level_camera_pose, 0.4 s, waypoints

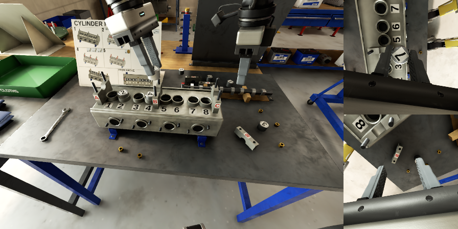R 198 206 354, 15 99 -8, 46 0 89, 55. L -46 173 332, 31 94 -13, -36 -1 -93, 30. Base. Head -9 46. Camera 432, 0 72 69, 100 0 0
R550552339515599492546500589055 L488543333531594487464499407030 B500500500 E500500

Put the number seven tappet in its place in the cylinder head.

R572569337521596482566500575055 L513550339532594488465500406021
